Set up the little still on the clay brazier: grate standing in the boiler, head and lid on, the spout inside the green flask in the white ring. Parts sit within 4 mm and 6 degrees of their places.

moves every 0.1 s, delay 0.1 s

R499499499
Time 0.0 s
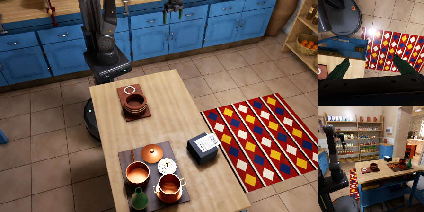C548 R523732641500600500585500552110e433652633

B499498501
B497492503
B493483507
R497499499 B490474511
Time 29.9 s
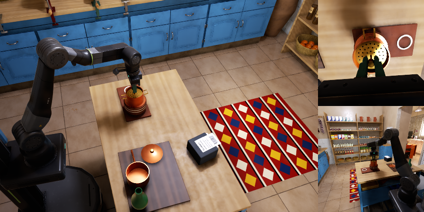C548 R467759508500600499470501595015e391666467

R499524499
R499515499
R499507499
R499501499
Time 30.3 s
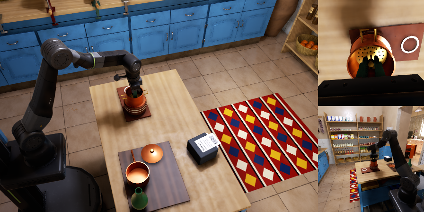C548 R467770508500600500470501595015e394668470

hold
hold
R499500499500500500521
hold
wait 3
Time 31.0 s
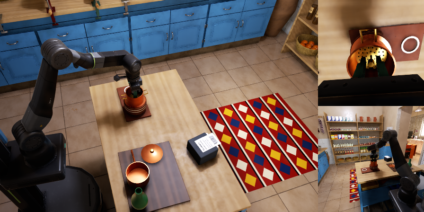C548 R467771508500600500470501595035e394668470

hold
R499495499
R499489499
R500477498
R500464496
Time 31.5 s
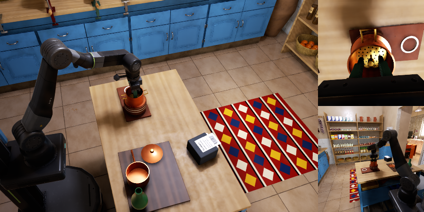C548 R467769508500600500470501595036e393668470

R500458486500500500503
R501460471
R503471457500500500507
R504485448
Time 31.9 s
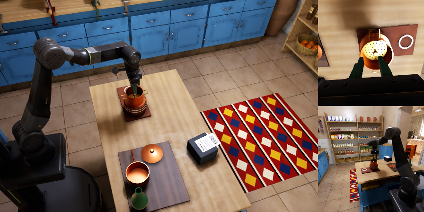C548 R467753502501600500470501595036e389663463

R504495443500501500504
R503498442
R503499443500500500503
R503499443
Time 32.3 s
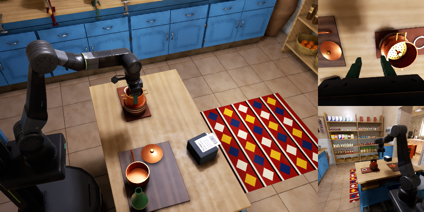C548 R469749478501600500471500596047e386659452

R504499443499501500504
R504499443
R503499443500500500504
R503499443500500500500
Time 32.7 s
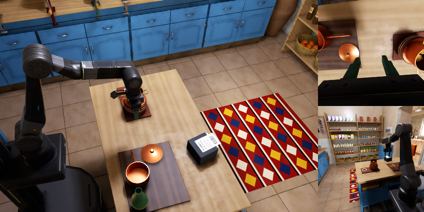C548 R471749457500600500471500596054e385657444

R504499443
R504499443
R503499443499501500500
R503499443
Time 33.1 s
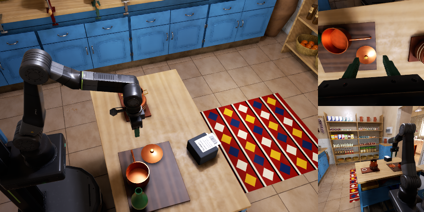C548 R474749429500600501471499596058e387657436

R504500443
R504500444
R503499444
R503499444
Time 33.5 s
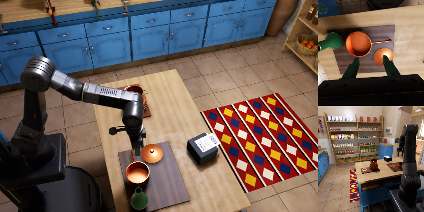C548 R476749405500600500472500596058e391659428

R503499443499501499500
R504500444
R503503447
R503509452
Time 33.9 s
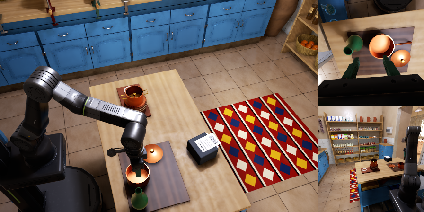C548 R477749383500600500472500596058e397663418

R502512465
R500513481
R499510494
hold
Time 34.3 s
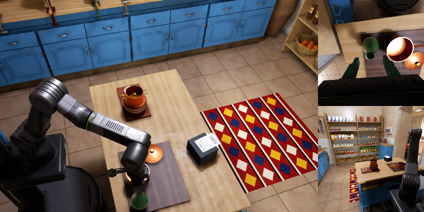C548 R479754365500600500472500596058e402667411

R499501501
hold
hold
hold
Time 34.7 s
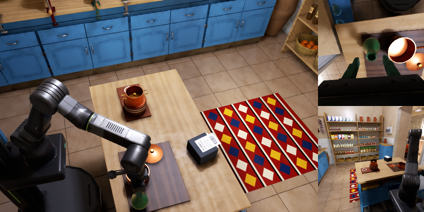C548 R479755364501600500472501596058e403668410

hold
R498499503
hold
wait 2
R499503501
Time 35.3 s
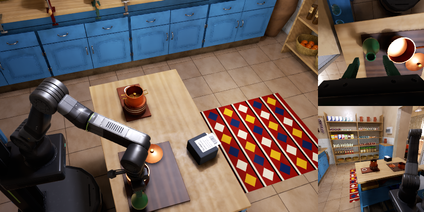C548 R479755365501600499472501596058e403668411

R500508501
R501517501
R501523501500501500500
R500524501
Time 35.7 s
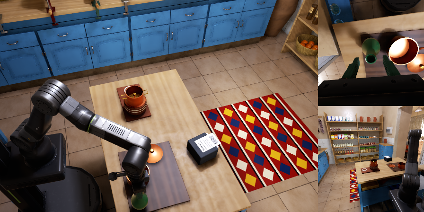C548 R479759365501600500472501596058e404669410

R499522501500500500500
R499517501
R498511501
R499505500
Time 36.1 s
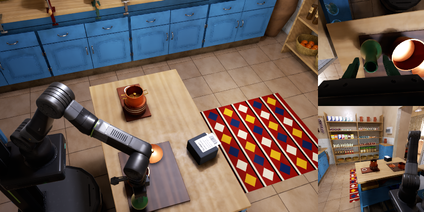C548 R480770365500600500473500596058e408671409

R499501500
hold
R499499501500500500460
R499499501500500500460
R499499501500500500460
hold
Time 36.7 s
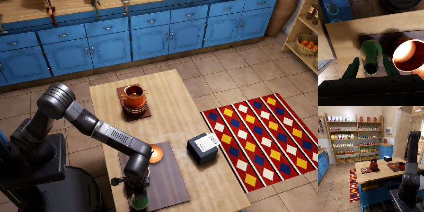C548 R480771365500600500473500596058e408672409

R499499501500500500460
hold
hold
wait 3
R498493501
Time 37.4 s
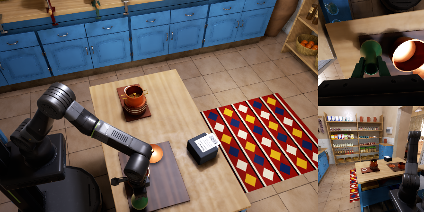C548 R480771365500600500473500596030e408672409

R498484501
R499470503
R498458506
R497450513
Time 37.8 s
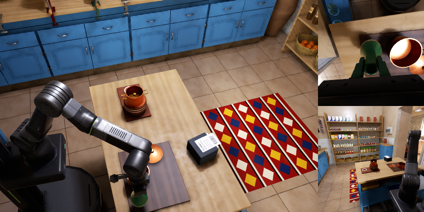C548 R480762365500600500473500596030e406670410

R496448519
R496451528
R495456535
R494464543
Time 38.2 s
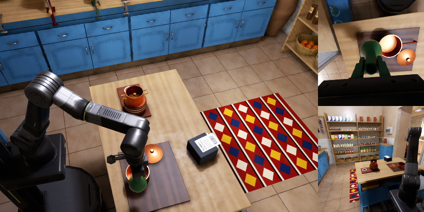C548 R478744373500600500473500596030e398664415

R493471548
R492479552500499500500
R491485554
R491492556
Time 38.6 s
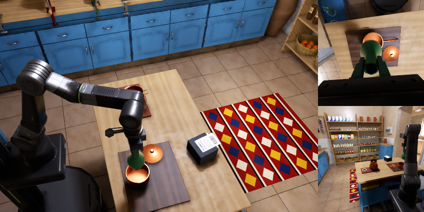C548 R476730396500600499472501596030e390659424

R491495556
R492496556
R492495556
R491496556501499500500
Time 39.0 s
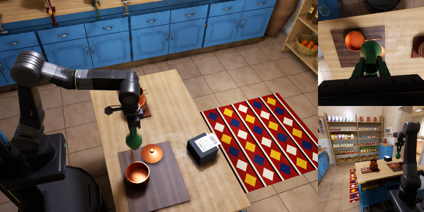C548 R472728420500600499472501596030e382655432

R491496555
R492496555
R492496556
R492496556
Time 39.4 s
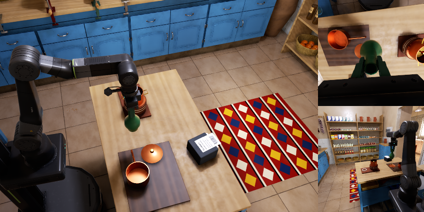C548 R469727444500600499472501596030e378654438

R492496556
R492497555
R492497555
R492496555500499500500
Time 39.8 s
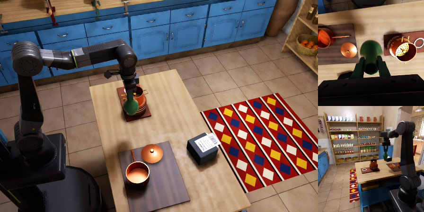C548 R466726465500600499472501596030e377654445

R491496555
R492496555
R492496555
R492496555
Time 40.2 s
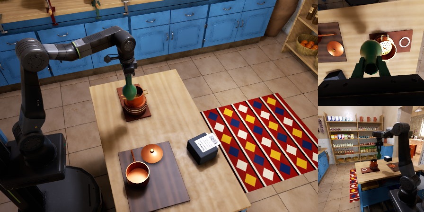C548 R463725489500600499471501596030e378656453

R492498555501499500500
R492501554
R492505554
R492513552
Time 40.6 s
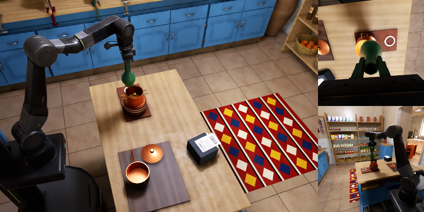C548 R459725516500600499470501595030e382660464

R492521549
R493530542
R494538535
R496546526
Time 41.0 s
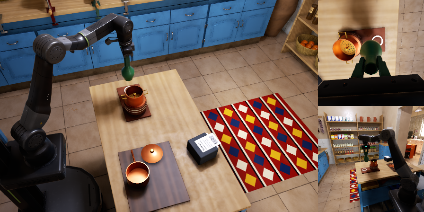C548 R456736537500600499470501595030e385667476

R497549518
R498548509
R498543504
R498532500
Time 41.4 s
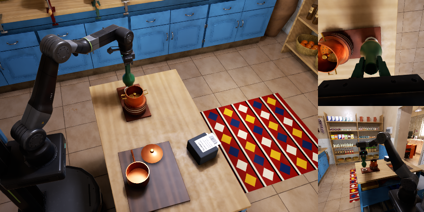C548 R456757544500600500470500595030e388673484

R499519499
R499507499
R499501498
hold
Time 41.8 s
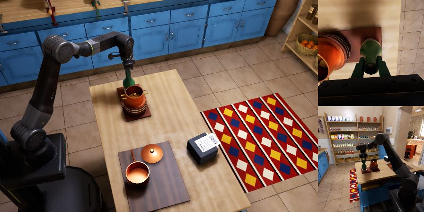C548 R455765544500600500470500595030e389675487

hold
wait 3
R500498497
hold
hold
